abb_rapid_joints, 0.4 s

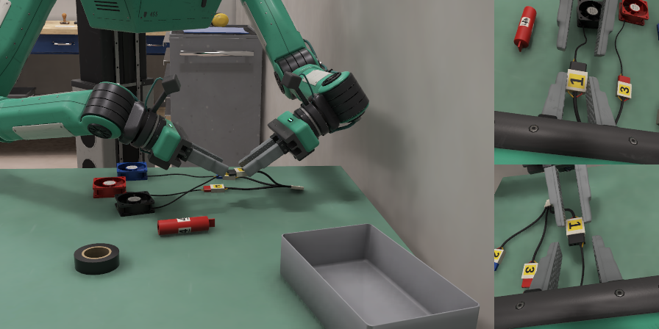R joints -12 30 2 116 -105 59 -53, 483 -244 79, 50 71 -49, 82 -57 0, 36. L joints 40 -6 -46 62 78 -87 99, 516 -197 74, -47 -67 -57, -82 58 0, 23. Torso joints 762. Base. Camera 1173 -978 394, -62 73 -30, 76 65 2
T_ROB_R: MoveAbsJ [-12.3,29.6,2.5,115.8,-104.8,59.2,-53.1], vmax, fine, tool0;
T_ROB_R: g_MoveTo 36.1;
T_ROB_L: MoveAbsJ [40.1,-6.4,-45.5,62.0,78.3,-86.6,98.8], vmax, fine, tool0;
T_ROB_L: g_MoveTo 22.6;
Set_torso [761.8];
Set_base [0.0,0.0,0.0];

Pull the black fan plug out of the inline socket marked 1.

T_ROB_R: MoveAbsJ [-10.5,28.0,0.1,114.1,-106.6,58.2,-53.4], vmax, fine, tool0;
T_ROB_R: g_MoveTo 32.2;
T_ROB_L: g_MoveTo 0.0;
Set_base [0.2,0.1,0.0];
